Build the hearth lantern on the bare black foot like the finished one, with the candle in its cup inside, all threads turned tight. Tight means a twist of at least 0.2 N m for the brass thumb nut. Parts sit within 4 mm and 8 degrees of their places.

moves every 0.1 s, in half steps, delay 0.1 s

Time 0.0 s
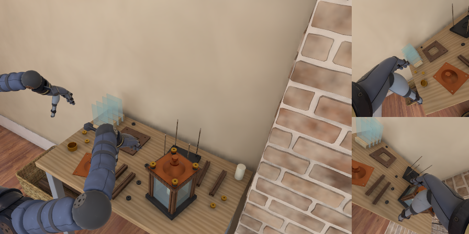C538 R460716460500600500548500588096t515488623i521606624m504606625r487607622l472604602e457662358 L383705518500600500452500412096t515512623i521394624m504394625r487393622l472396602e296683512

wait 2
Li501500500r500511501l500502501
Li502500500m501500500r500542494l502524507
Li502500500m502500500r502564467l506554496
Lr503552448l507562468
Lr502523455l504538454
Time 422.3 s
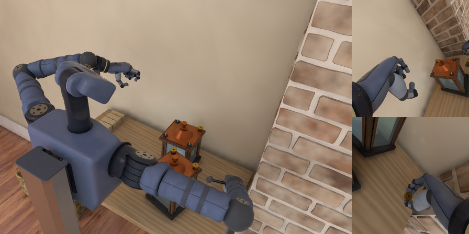C538 R576775467501600505524495597018t515529624i524562625m506561625r490541557l479540553e556686376 L460680541546588511415547478018t517476606i517430608m506456574r490460566l479461560e340674536

R490476507500494500500
R482456514500488500500
R476440519500484500500
R469424525500480500500
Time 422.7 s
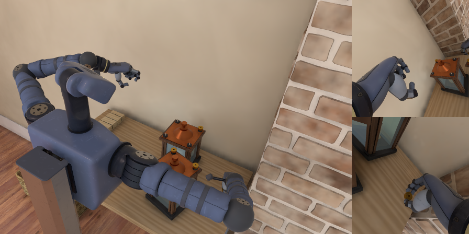C538 R574770469501600505519495598018t515529624i524562625m506561625r490541557l479540553e556685375 L460680541546588511415547478018t517476606i517430608m506456574r490460566l479461560e340674536

R463416527500476500500
R461412529500474500500
R463412530500474500500
R463412530500474500500
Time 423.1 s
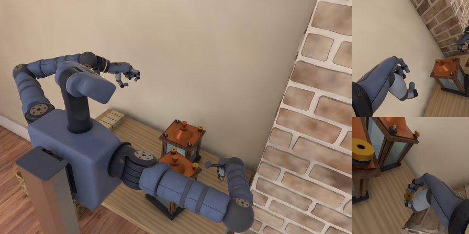C538 R566750475501600505500495600018t515529624i524562625m506561625r490541557l479540553e556682374 L460680541546588511415547478018t517476606i517430608m506456574r490460566l479461560e340674536

R463412530500474500500
R462414531499476502500
R459418532499476502500e513494532 Le501500498
R453430537500474500500e518494543
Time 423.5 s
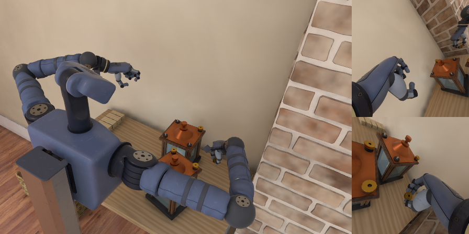C538 R557731482499600505481495598018t515529624i524562625m506561625r490541557l479540553e558682379 L460680541546588511415547478018t517476606i517430608m506456574r490460566l479461560e340674536

R445448544502474501500e519496551
R436472550500476500500e521500563
R430486555500476500500e519500569
R428500556500476500500e516502576
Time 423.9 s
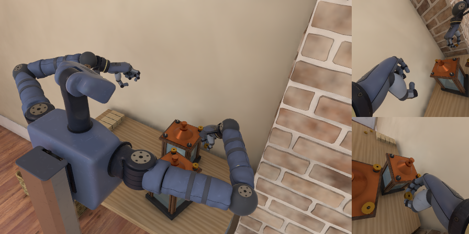C538 R547722490499600505464495593018t515529624i524562625m506561625r490541557l479540553e561681388 L460680541546588511415547478018t517476606i517430608m506456574r490460566l479461560e340674536

R434510553500480500500e512504568
R449518539502484501500e506506552
R467524525502490501500
R483524513502494501500
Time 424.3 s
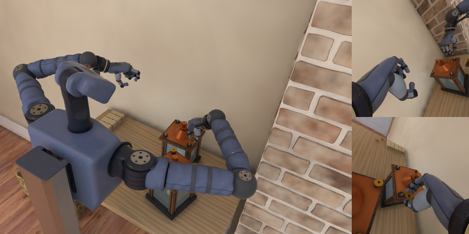C538 R532724502498600505449495586018t515529624i524562625m506561625r490541557l479540553e564683404 L459680542546588511415547478018t517476606i517430608m506456574r490460566l479461560e340674536

R496518502
R500510500500500500500
hold
hold
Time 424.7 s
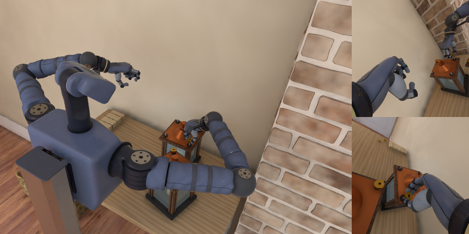C538 R531728503498600505448494585018t515529624i524562625m506561625r490541557l479540553e564684405 L460680541546588511415547478018t517476606i517430608m506456574r490460566l479461560e340674536

hold
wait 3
R501500498
R501504498
R500506500
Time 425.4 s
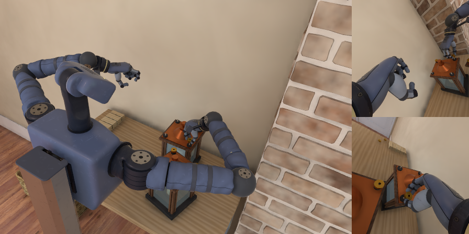C538 R531728503498600505448495585018t515529624i524562625m506561625r490541557l479540553e564684405 L460680541546588511415547478018t517476606i517430608m506456574r490460566l479461560e340674536

R500510500
R500510500
R500510500
R500508500
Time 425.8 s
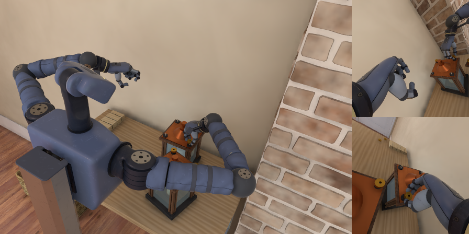C538 R531730503498600505448495585018t515529624i524562625m506561625r490541557l479540553e564684405 L460680541546588511415547478018t517476606i517430608m506456574r490460566l479461560e340674536

R498506499
hold
hold
hold
R500500500
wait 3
R500500500500526500500
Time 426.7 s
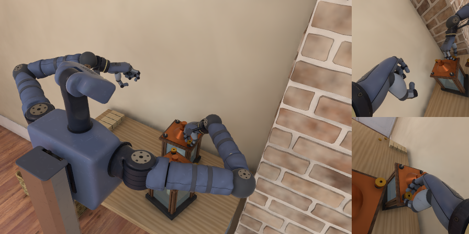C538 R531731503498600505448495585018t515529624i524562625m506561625r490541557l479540553e564685405 L460680541546588511415547478018t517476606i517430608m506456574r490460566l479461560e340674536

R500500500500552500500
R500500497500566500500
R498502499500572500500
R500502500500578500500
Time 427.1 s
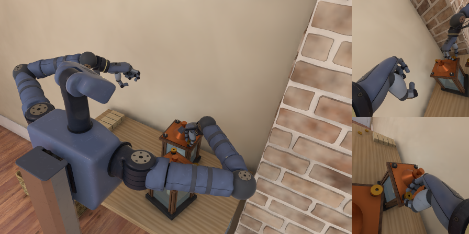C538 R531731503500600505484495599018t514529624i524562625m506562625r490541557l479540553e564684402 L459680541546588511415547478018t517476606i517430608m506456574r490460566l479461560e340674536

R500500500500584500500
R500502500500590500500
R500502500499596502500
R502500501499594502500
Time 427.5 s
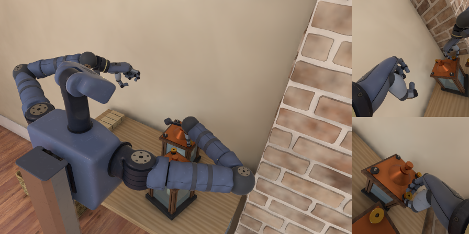C538 R531731503503600505538494592018t514529624i524562625m506562625r490541557l479540553e564685410 L459680541546588511415547478018t517476606i517430608m506456574r490460566l479461560e340674536

R502500501500580500500e487506592
R500500500500560497500
R500500500498532499500
hold
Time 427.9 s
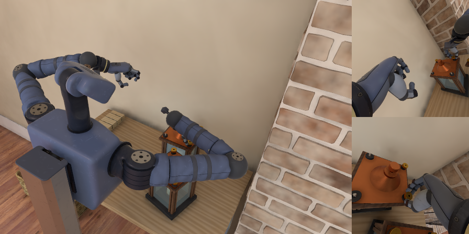C538 R531731503505600503583494555018t514529624i524562625m506562625r490541557l479540553e562687428 L459680541546588511415547478018t517476606i517430608m506456574r490460566l479461560e340674536

R501500498
hold
Rt501512497i499494498m500494498l500499501
Rt500503500i500499500m500499500l500500501
R501500498500490500500t500499500i500501500m500501500l500501500
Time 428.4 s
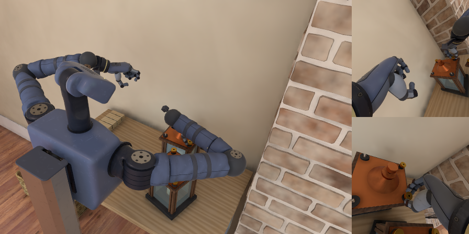C538 R531731503505600502585494552018t514529624i524562625m506562625r490541557l479539553e561688429 L459680541546588511415547478018t517476606i517430608m506456574r490460566l479461560e340674536

R501502498500468500500t500498500i500502500m500502500l500501500
R500502500500444500500t500497500i500504500m500504500
R500502500500420500500t500495500i500507500m500507500r500499501
R501500498500404500500t500494500i500507500m500507500r500500503l501499502e508484402
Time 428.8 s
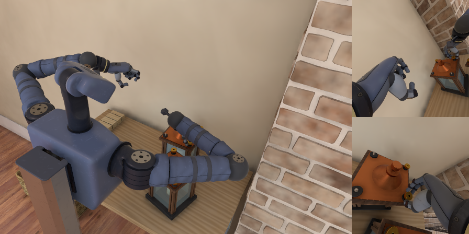C538 R531732503504600503571495570024t514526624i524564626m506564626r490542556l478540553e563687422 L459680541546588511415547478018t517476606i517430608m506456574r490460566l479461560e340674536

R500498497502404501500t500496500r500499504l501498503
R498498499500410503500t501500500r500499507l501499505e500480436
R502498501502416501500l500500504
R503498502502420501500r500500504
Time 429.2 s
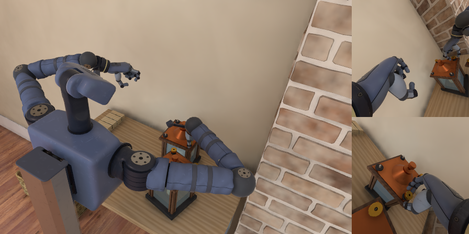C538 R531732503501600504510496599035t514521624i524571626m506571626r490540561l479538556e564684405 L460680541546588511415547478018t517476606i517430608m506456574r490460566l479461560e340674536

R502500501502422501500t500501500r500500502
R502498501502422501500m501500500r500500502l500500501
R502500501500420500500
R500502500500414500500e501506556
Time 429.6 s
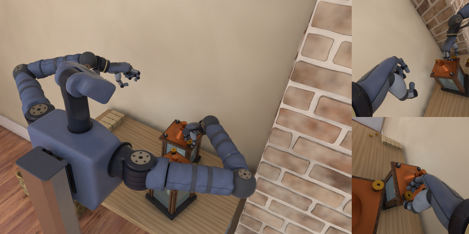C538 R531732503498600504453495588034t515522624i524571626m506571626r490540565l478539559e564684404 L460680541546588511415547478018t517476606i517430608m506456574r490460566l479461560e340674536

R499500502500404500500
R499498502500398500500
R499500502500396500500e487508602
R500500500500404500500
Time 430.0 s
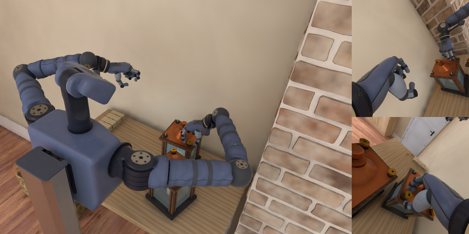C538 R531732503495600502407495537034t515523624i524571626m507571626r490540566l478539560e563686419 L460680541546588511415547478018t517476606i517430608m506456574r490460566l479461560e340674536

R500500500498420499500
R501502498498448499500
R501500498498476499500
hold
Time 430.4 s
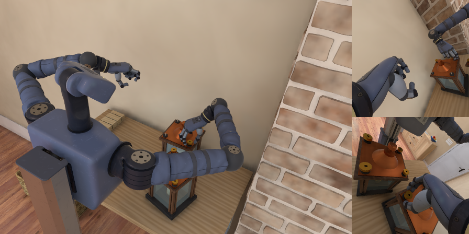C538 R531732503494600499402494480034t515523624i524571626m507571626r490540566l478539560e560687435 L459681541546588511415547478018t517476606i517430608m506456574r490460566l479461560e340674536

hold
hold
R499500502501502498500t500504500i500494500m500494500
hold
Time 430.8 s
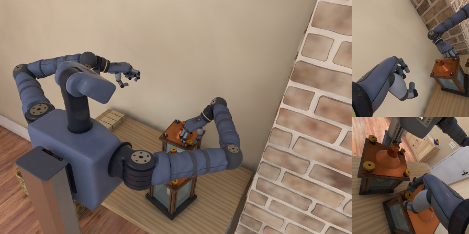C538 R531732503495600498403495477034t515523624i524571626m507571626r490540566l478539560e560687436 L460680541546588511415547478018t517476606i517430608m506456574r490460566l479461560e340674536

R500500500500504500500t500504500i500494500m500494500
R500500497500508500500t500504501i500495500m500495500
R500500497500526500500t500503500i500499499m500499499e509492474
R501500498500548500500t500504500
